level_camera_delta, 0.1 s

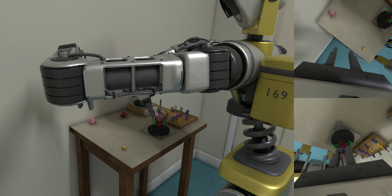R 40 360 876, 42 91 3, -5 0 100, 18. L -216 281 726, 10 94 33, 95 0 -30, 36. Base. Camera 454, 2 31 95, 100 -5 0

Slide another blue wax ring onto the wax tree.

R500500500500500500508 L500500500 B500500500
